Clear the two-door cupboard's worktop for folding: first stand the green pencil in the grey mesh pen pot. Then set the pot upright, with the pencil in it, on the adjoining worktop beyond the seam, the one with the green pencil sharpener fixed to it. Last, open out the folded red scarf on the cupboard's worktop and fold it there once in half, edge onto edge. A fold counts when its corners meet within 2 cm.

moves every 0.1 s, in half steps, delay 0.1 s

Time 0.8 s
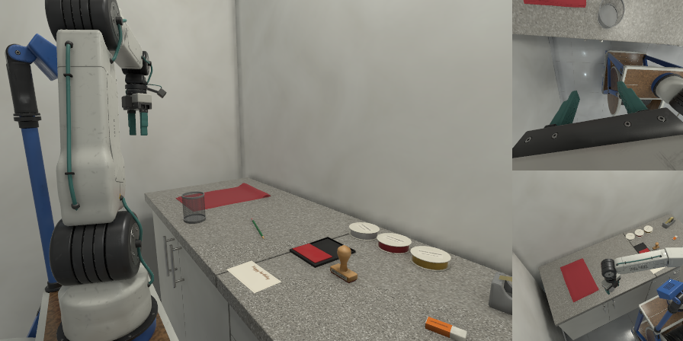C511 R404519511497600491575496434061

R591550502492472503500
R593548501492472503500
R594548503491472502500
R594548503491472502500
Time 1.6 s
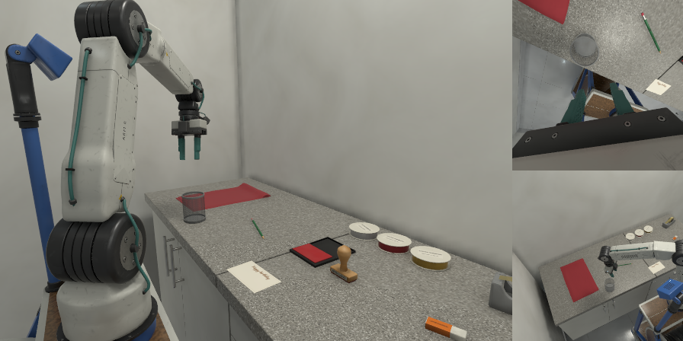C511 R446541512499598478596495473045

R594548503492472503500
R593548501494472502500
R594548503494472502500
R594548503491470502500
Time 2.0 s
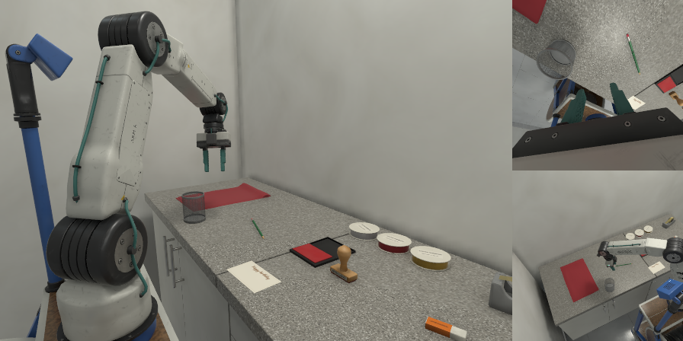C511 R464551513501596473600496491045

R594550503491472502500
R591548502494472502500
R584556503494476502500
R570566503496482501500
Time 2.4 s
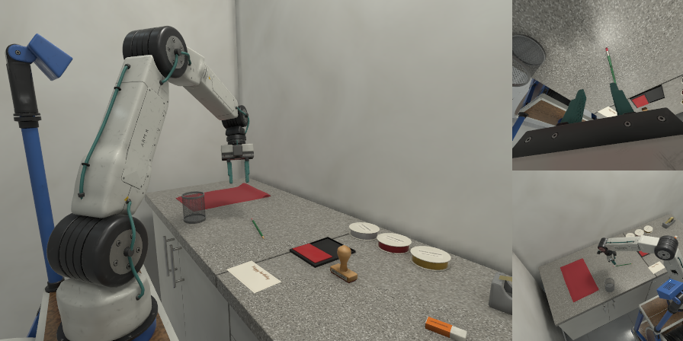C511 R485562513505595468599499513045

R548574502497490500500
R530578500
R516560501
R506526501
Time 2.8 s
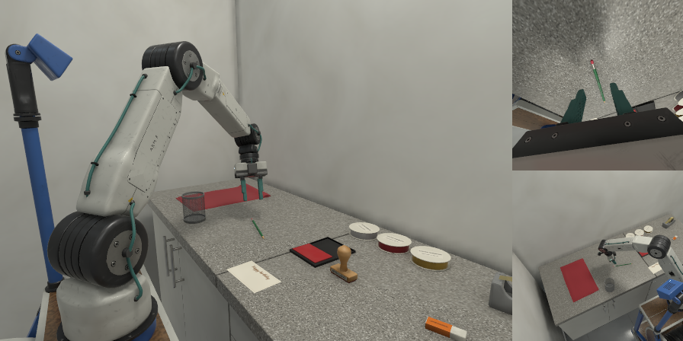C511 R497580513507594466598500522045

hold
hold
hold
hold
R498526494500498500500
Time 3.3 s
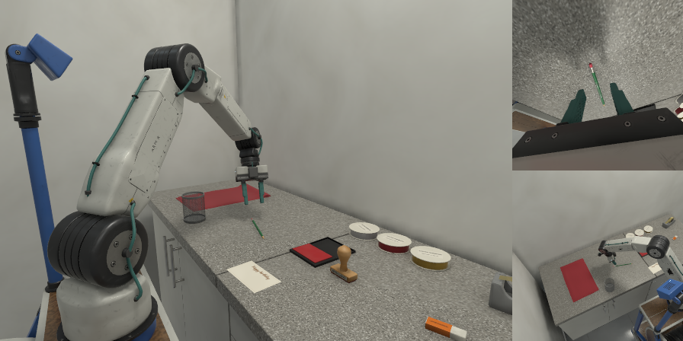C511 R497581513508594467598500522045

R498552487
R496562485500498500500
R495556486
R497542492
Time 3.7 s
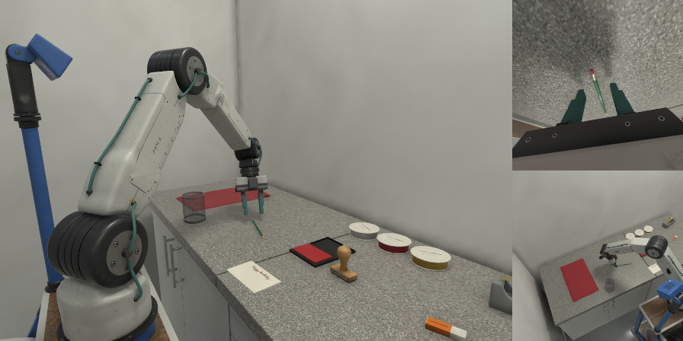C511 R496592511508594467597500523045

R500524497
R502510499
hold
R499500498
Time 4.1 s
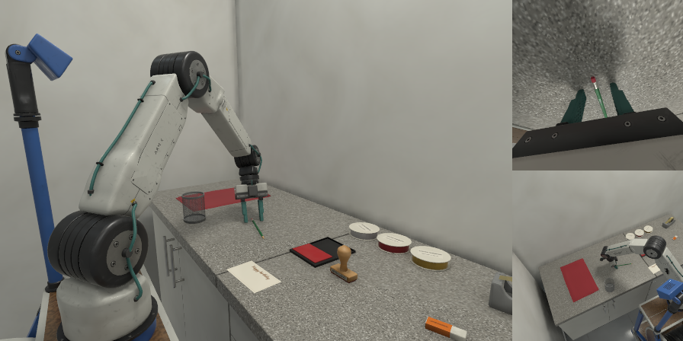C511 R496597510508594467597500523045

R499500498500500500462
hold
hold
hold
hold
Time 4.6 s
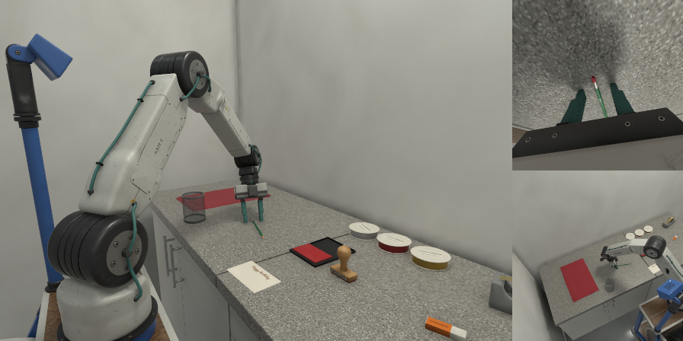C511 R496597510508594467597500523030

hold
R500500500500500500497
hold
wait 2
R497456502
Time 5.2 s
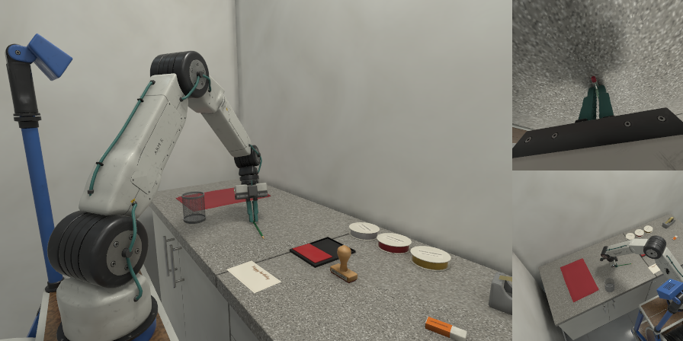C511 R496597510508594467597500523006

R491412504504498502500
R474402509515494506500
R458416514524490509500
R447424516527488510500
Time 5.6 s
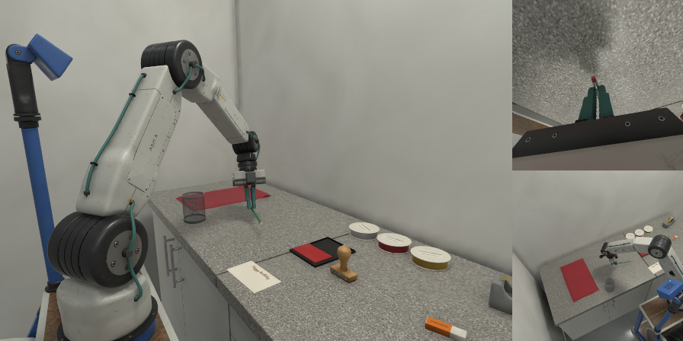C511 R493582511507596472597501525006

R443428520528488511500
R443430520530488513500
R443428520530488513500
R443430520530488513500
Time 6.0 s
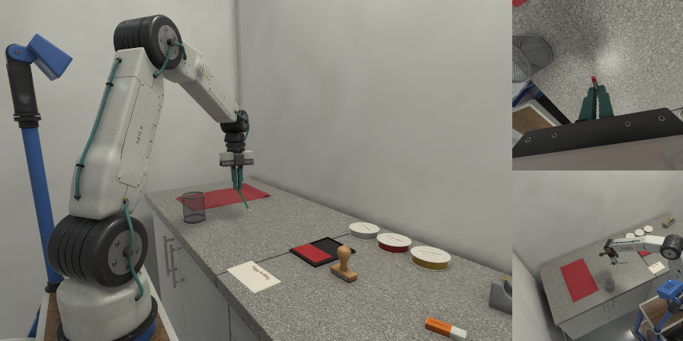C511 R481566515500600494594502535006

R441430521531488512500
R440436520530486513500
R437442522528486514500
R433450524529486516500
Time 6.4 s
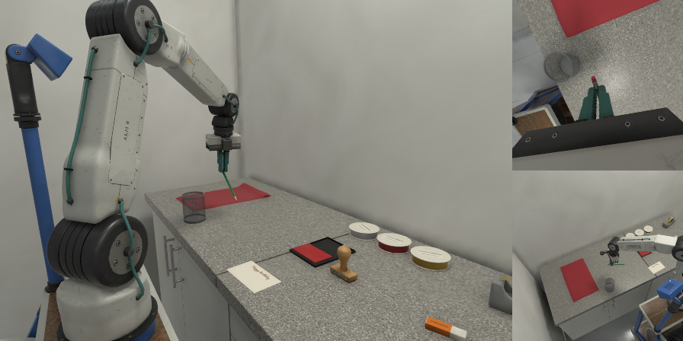C511 R468551520491598516590501544006

R432456526527484517500
R429464528526484518500
R427472529525484517500
R427476529525482517500
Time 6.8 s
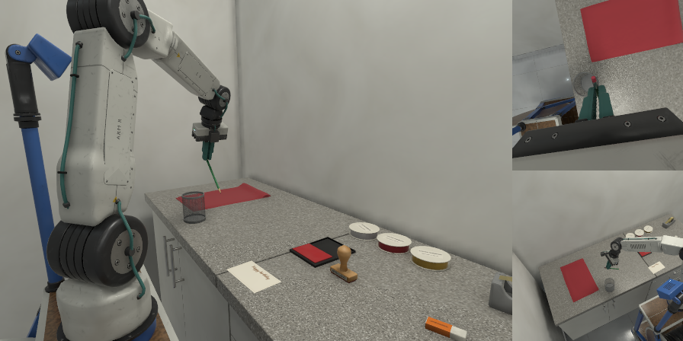C511 R453541526476591534584502555006

R425478530524482519500
R425478530524482519500
R430480527523484518500
R457488517516490511500
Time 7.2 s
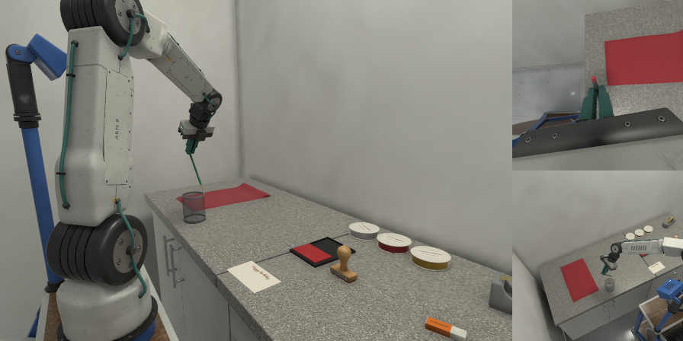C511 R439536532462581544577501564006

R486496505
hold
hold
R505534494
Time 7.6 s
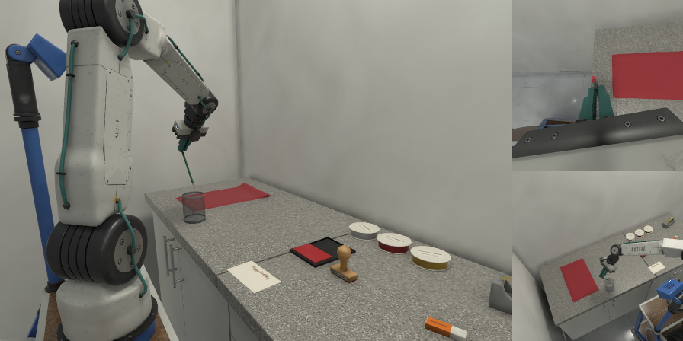C511 R431534535454574549573500569006

R509568488
R510582487
R509578486
R510574487
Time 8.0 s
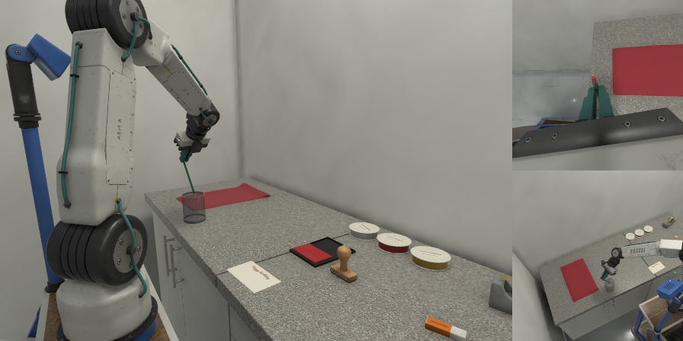C511 R433546533454574549572500569006

R510570487
R507554490
R505538494500500500540
R503518498500500500540
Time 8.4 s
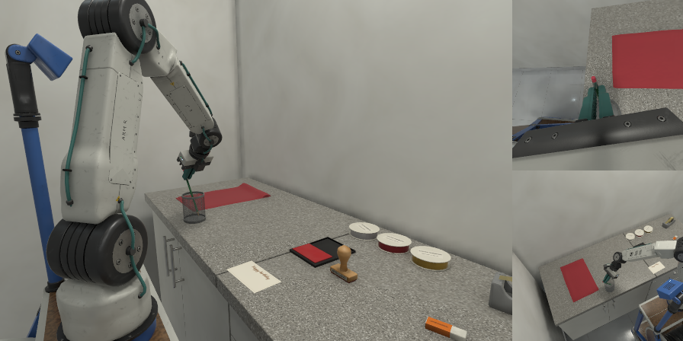C511 R435561530454574549573500569006

R502504499500500500540
R500500500499500498540
R500500500499500498540
R500500500500500500540
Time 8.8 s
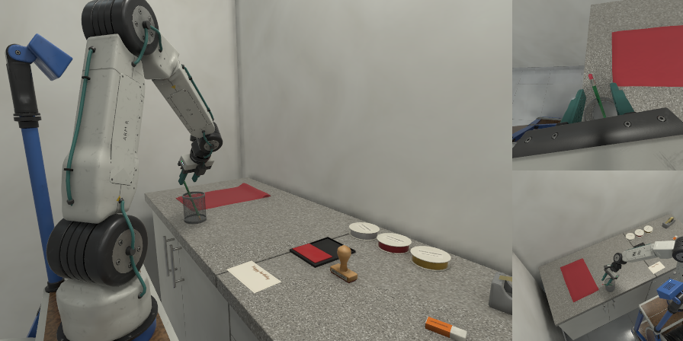C511 R435563530454574549573500569046

R500500500500500500540
R500500500500500500540
hold
hold
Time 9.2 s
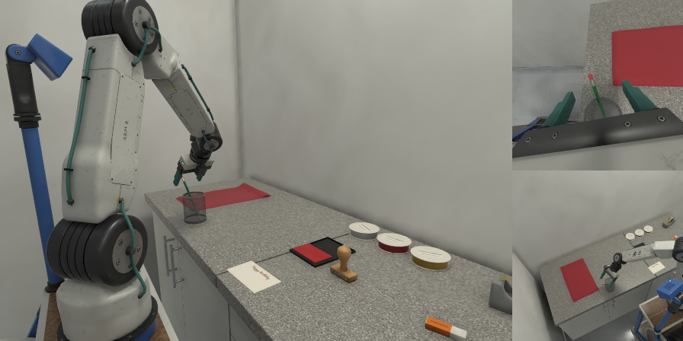C511 R435563530454575549572500569086

hold
hold
hold
hold
R507508492490500490500
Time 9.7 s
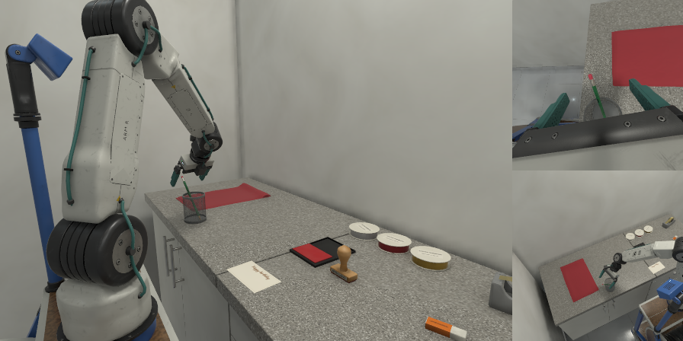C511 R435563530454574549572500569110

R514516485479500481500
R515520484476500478500
R515520484476500478500
R515520484475500476500
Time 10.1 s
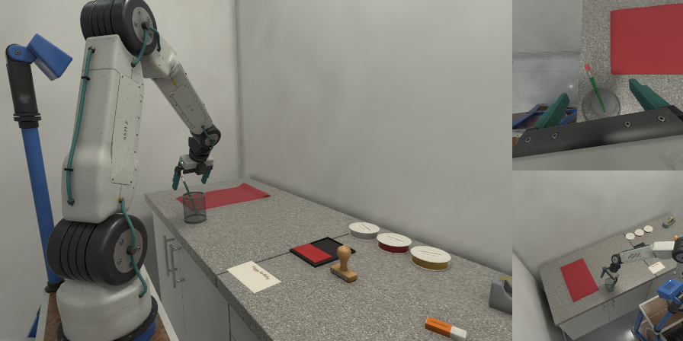C511 R438567527465586537572500569110

R517520483475500476500
R517526483476500478500
R515534484479500478500
R510546490485500484500
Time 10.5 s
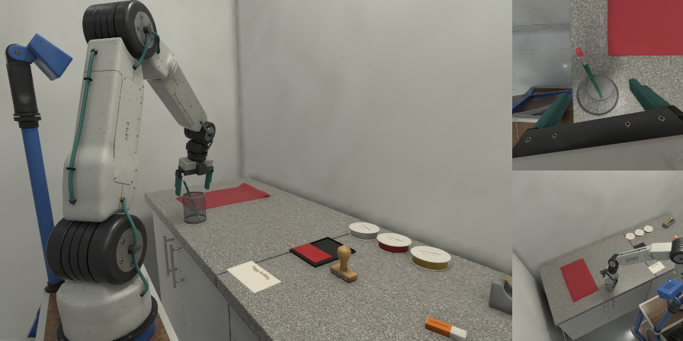C511 R441572523481596520572500569110

R505552494492500493500
R500534497
hold
hold
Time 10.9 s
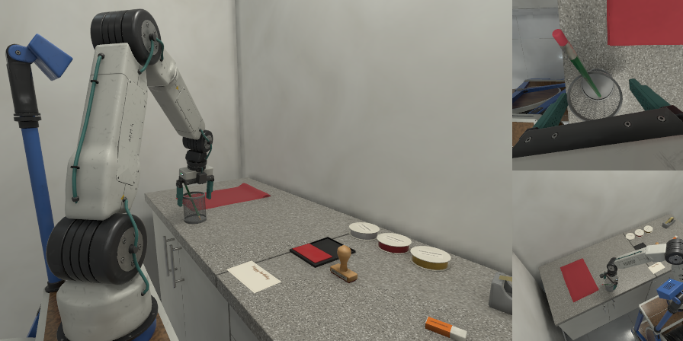C511 R442580522486598515573500569110

R500500500500500500465
hold
hold
hold
hold
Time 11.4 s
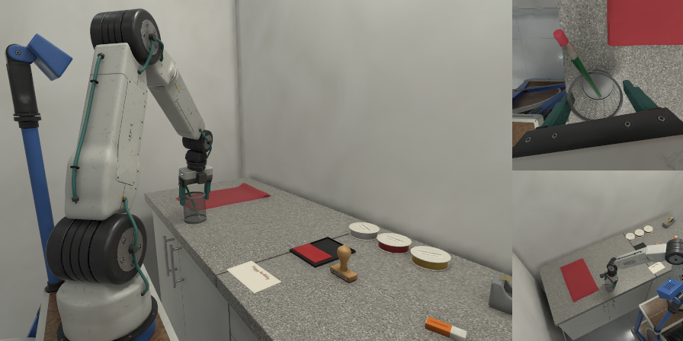C511 R442580522486598515572500569079

hold
hold
R500500500500500500494
hold
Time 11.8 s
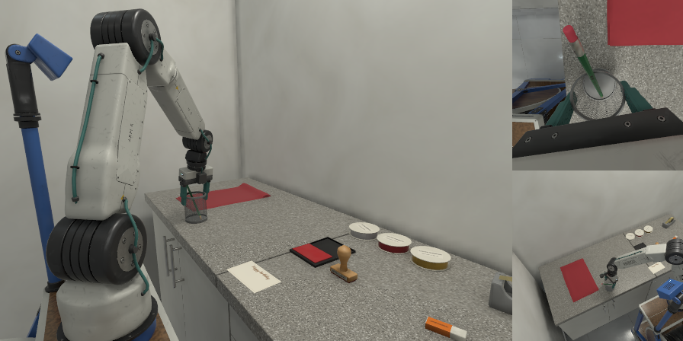C511 R442580522486598515572500569079

hold
R504454492
R513414480500502500500
R532422456502512499500
R552458432499520498500
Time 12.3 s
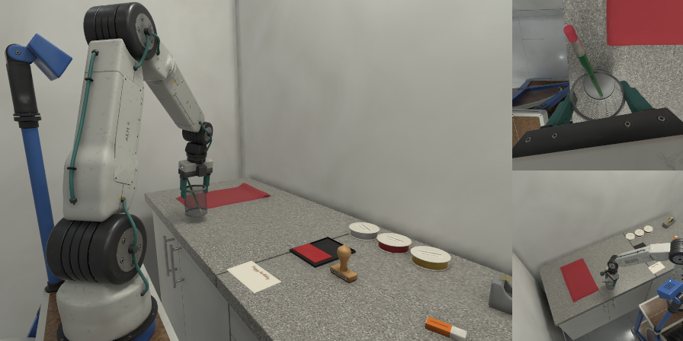C511 R444571520486598515573500568079

R561480418500524500500
R564494415500526500500
R564500415499528498500
R566500414499528498500
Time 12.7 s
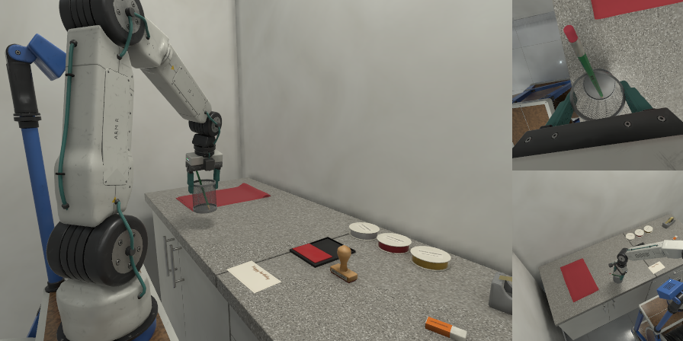C511 R456565504488598518584500555079

R565500412500528500500
R565500412498528501500
R565500412497528500500
R565500412499526498500
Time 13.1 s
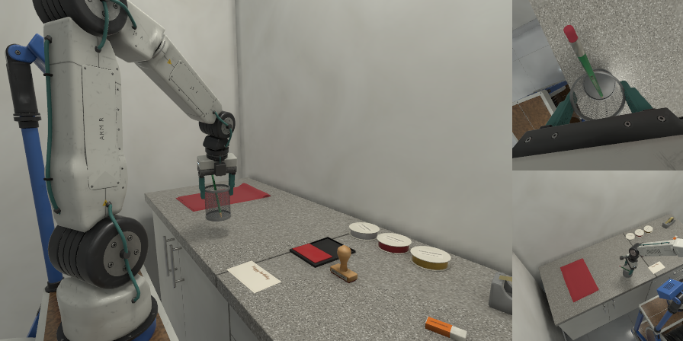C511 R470565485492598520593500536079

R565500412499526498500
R567500413499528498500
R566500414499528498500
R565500412499528498500
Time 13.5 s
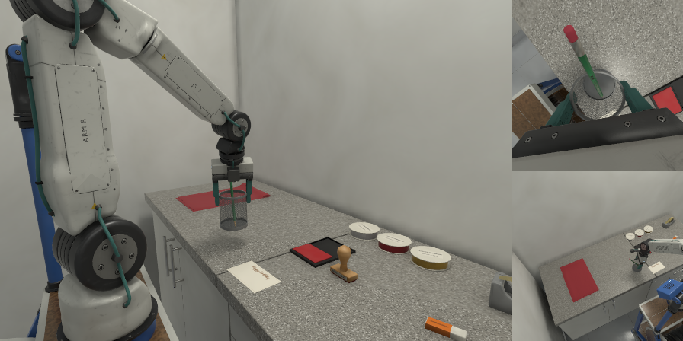C511 R484565465497598521599500516079

R565500412497528500500
R566500411498526501500
R567500413500526500500
R566500411499528498500
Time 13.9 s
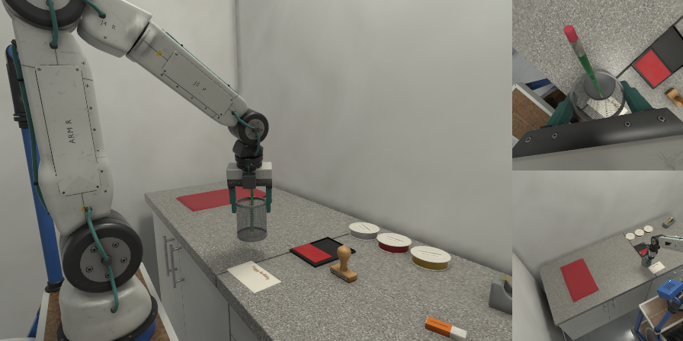C511 R498565446500598521600501495079

R566498411499528498500
R567498413499528498500
R567500413499528498500
R566502411497528500500
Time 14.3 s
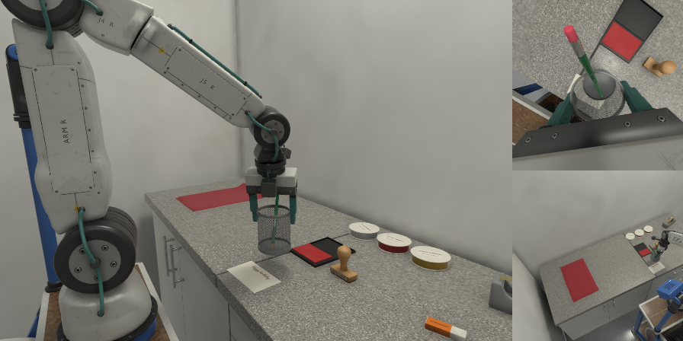C511 R511565429505598521597500477079

R566506411497528500500
R562514419500524500500
R546540441500516500500
R528566464499510498500
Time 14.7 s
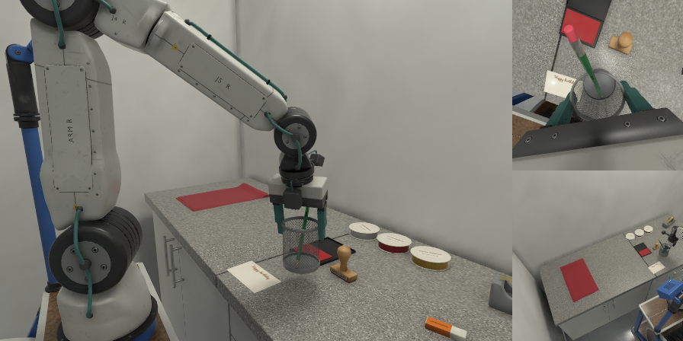C511 R526567408509598519590500456079

R513566483
R505550494500500500531
R502526499
hold
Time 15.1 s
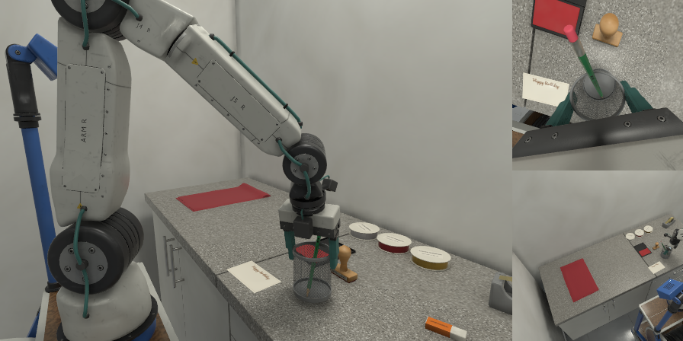C511 R530579403510598519588500452079

hold
hold
hold
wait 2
R500454500
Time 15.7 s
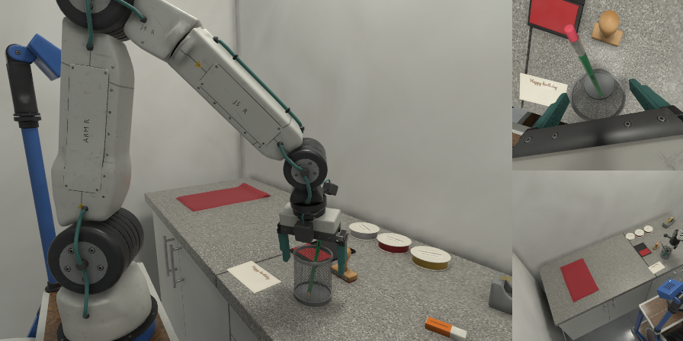C511 R530580403510598519588500452110

R500408500
R500390500
R500396503498502501500
R491400519498506501500
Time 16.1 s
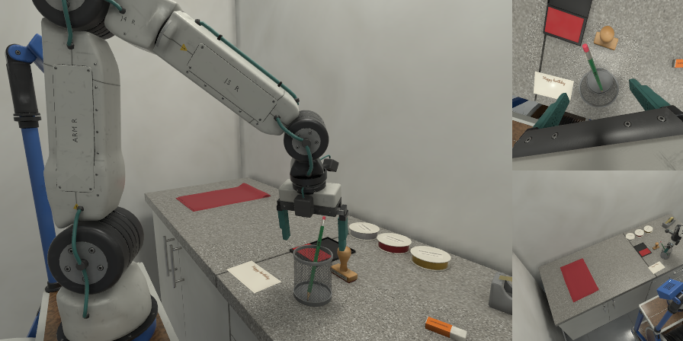C511 R530565403510598519588500452110

R484414539501512502500
R476444565501520502500
R470474587500526503500
R464492599501528504500
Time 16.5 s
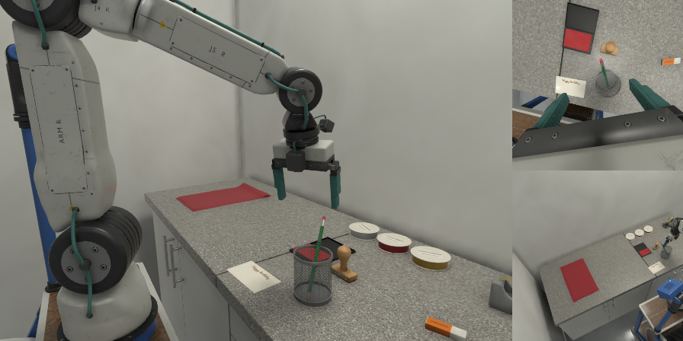C511 R527547411511598517583500444110

R464502599501530504500
R464510599501532504500
R465514601501532504500
R464516599502532506500
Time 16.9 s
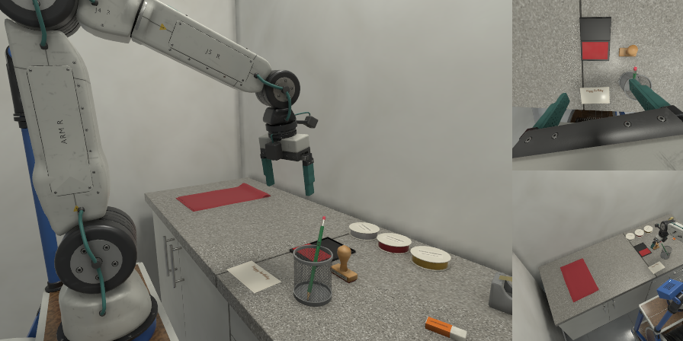C511 R519546433512598514568502427110

R465520598504534505500
R465522598502536503500
R464524599501536504500
R464522599501536504500
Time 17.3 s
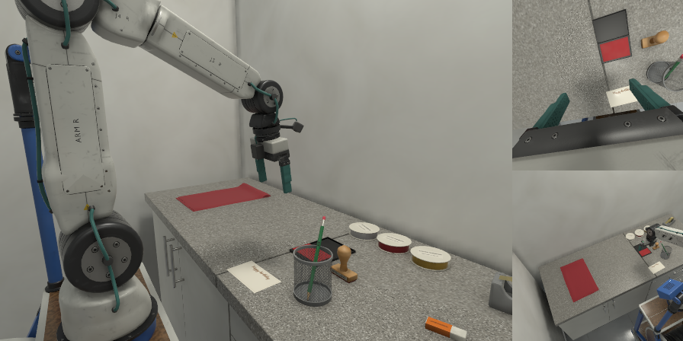C511 R512550455512599511546504412110

R465524598502534506500
R464524596502534506500
R464524596501536504500
R465522598501536504500
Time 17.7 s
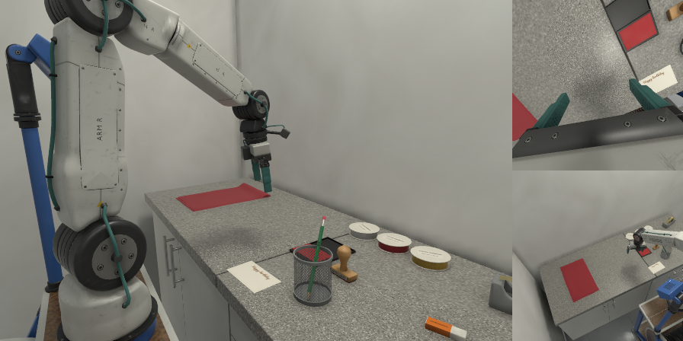C511 R505554473512599508524505403110

R464524599502534506500
R464522596501534504500
R465522598501536504500
R465522598502536503500
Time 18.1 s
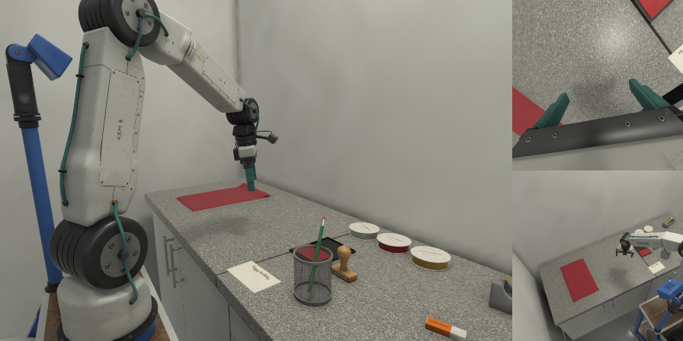C511 R496559497510599504494505400110

R464524596501534504500
R464522596502534506500
R464522596502536506500
R463520595501536504500
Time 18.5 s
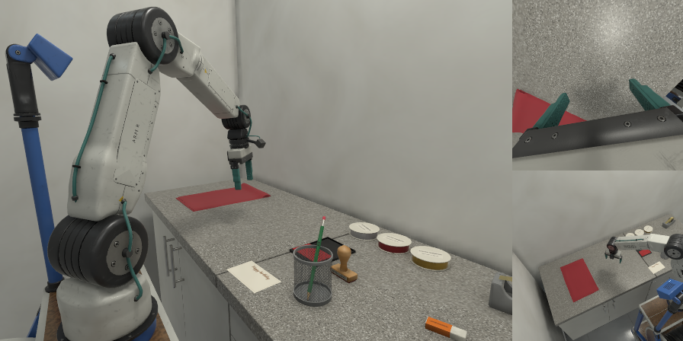C511 R488564519508600502467505406110

R464522596501534504500
R464522596501534504500
R463522597502536503500
R464520596502536503500
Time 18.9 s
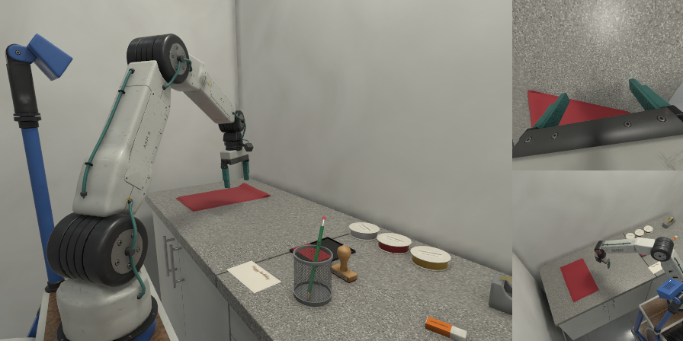C511 R480569540505600500443503418110

R464520596501534504500
R464522596501534504500
R464522596501532504500
R464526596502526503500
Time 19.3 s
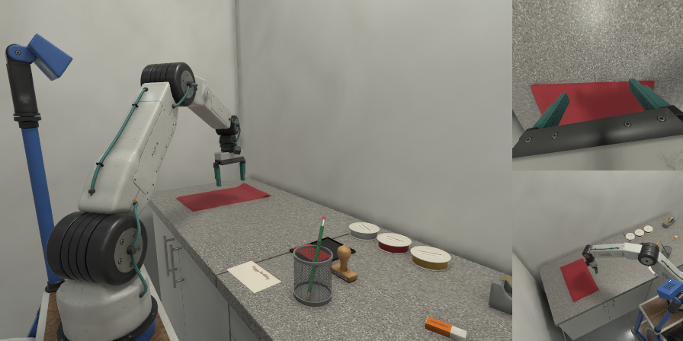C511 R472574562502600500423501437110

R464528596501518502500
R464532596501508502500
R468534588
R479520553
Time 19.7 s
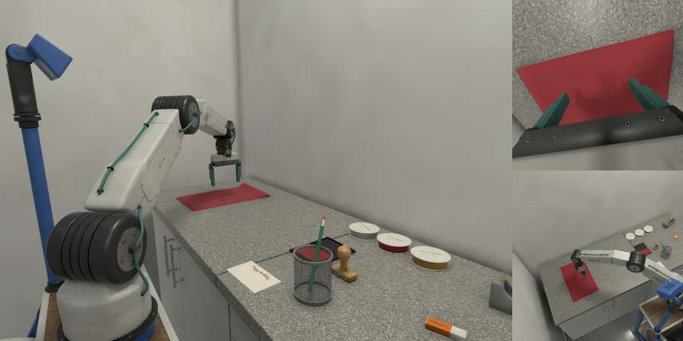C511 R464580583500600499414500448110

hold
R501496502
hold
R501498502500502500500
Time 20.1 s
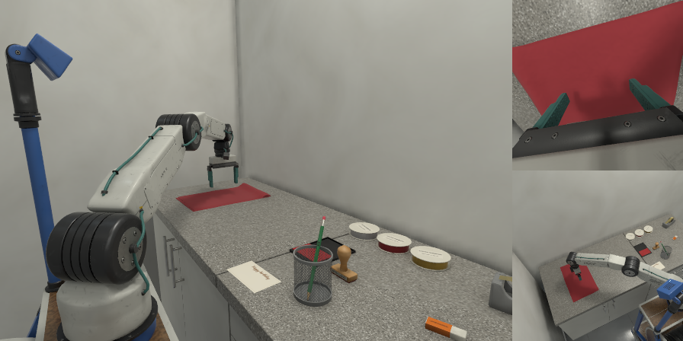C511 R461583590500600500414500448110

R502498499
R502500499500500500500
R500506500
R496538501
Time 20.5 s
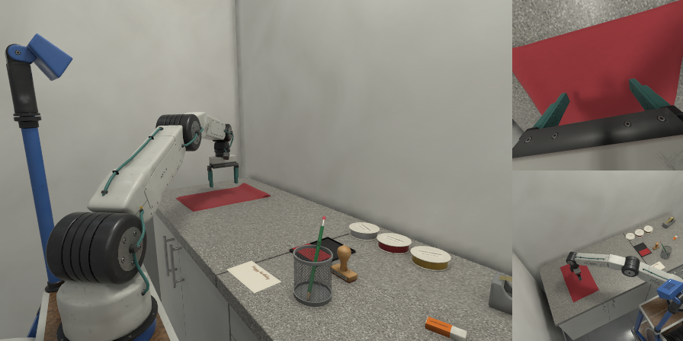C511 R461582590500600500414500449110

R493568500
R494568502
R496548501
R497524500
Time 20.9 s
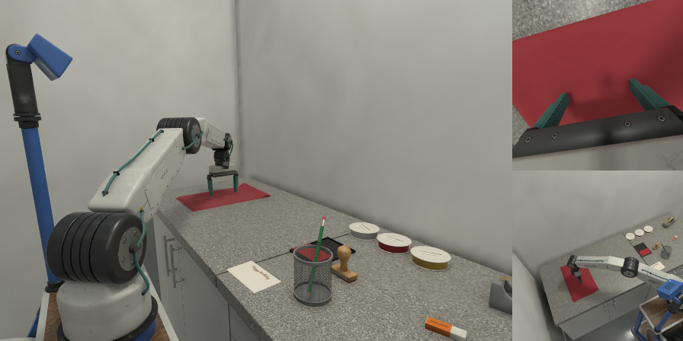C511 R460594590500600500414500449110

R500506497500498500500
R506504478500488500500
R511502454500478500500
R514502445500474500500
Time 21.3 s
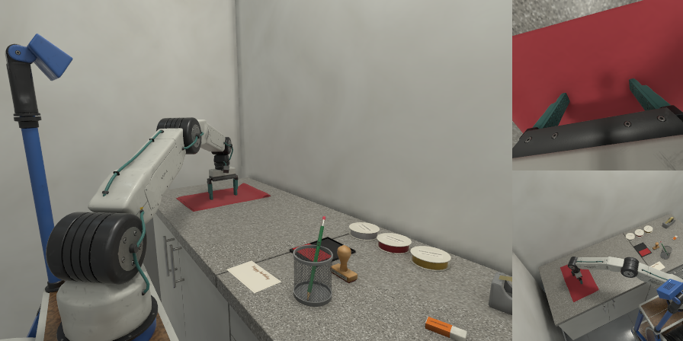C511 R461597589500600500416500446110

R514502442500474500500
R516502438500472500500
R517502435500468500500
R517502433499466498500
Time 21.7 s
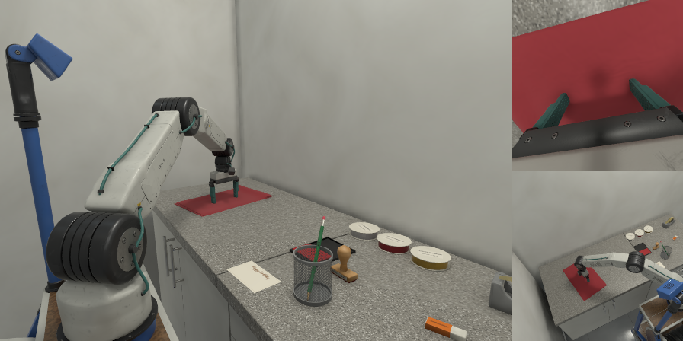C511 R464597576500600501429500430110

R518502430499464498500
R518502427499464498500
R518502427500464500500
R519502429500464500500
